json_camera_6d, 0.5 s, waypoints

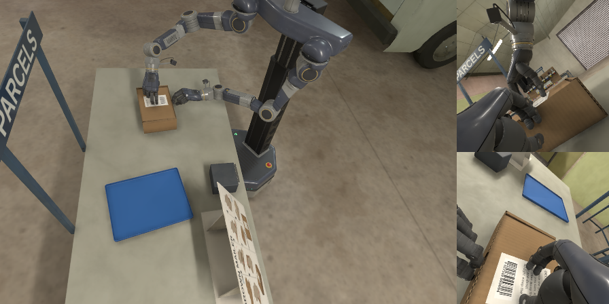R -375 -276 1404, -16 58 80, 4 81 -58, 37, tips 13 20 125, 25 72 126, 6 72 126, -10 40 66, -21 39 59. L -282 -269 1465, -80 50 31, 51 33 79, 13, tips 15 -32 124, 24 -61 126, 6 -60 125, -10 -40 66, -21 -39 60. Base. Camera 1117, 15 -58 -80
{"right": {"position": [-0.375, -0.276, 1.404], "rotation": [0.987, 0.056, 0.152, 0.044, 0.811, -0.583], "gripper": 0.037, "thumb": [0.013, 0.020, 0.125], "index": [0.025, 0.072, 0.126], "middle": [0.006, 0.072, 0.126], "ring": [-0.010, 0.040, 0.066], "little": [-0.021, 0.039, 0.059]}, "left": {"position": [-0.282, -0.269, 1.465], "rotation": [-0.299, -0.799, 0.522, 0.514, 0.326, 0.793], "gripper": 0.013, "thumb": [0.015, -0.032, 0.124], "index": [0.024, -0.061, 0.126], "middle": [0.006, -0.060, 0.125], "ring": [-0.010, -0.040, 0.066], "little": [-0.021, -0.039, 0.060]}, "base": [0.000, 0.000, 0.000]}

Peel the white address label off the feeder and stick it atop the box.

{"right": {"position": [-0.334, -0.280, 1.423], "rotation": [0.988, 0.051, 0.146, 0.044, 0.812, -0.582], "gripper": 0.030, "thumb": [0.017, 0.025, 0.125], "index": [0.024, 0.070, 0.125], "middle": [0.007, 0.070, 0.126], "ring": [-0.010, 0.040, 0.066], "little": [-0.021, 0.039, 0.060]}, "left": {"position": [-0.284, -0.268, 1.466], "rotation": [-0.298, -0.801, 0.519, 0.512, 0.325, 0.795], "gripper": 0.014, "thumb": [0.014, -0.032, 0.124], "index": [0.024, -0.061, 0.125], "middle": [0.007, -0.064, 0.126], "ring": [-0.010, -0.040, 0.065], "little": [-0.021, -0.039, 0.060]}, "base": [0.000, 0.000, 0.000]}
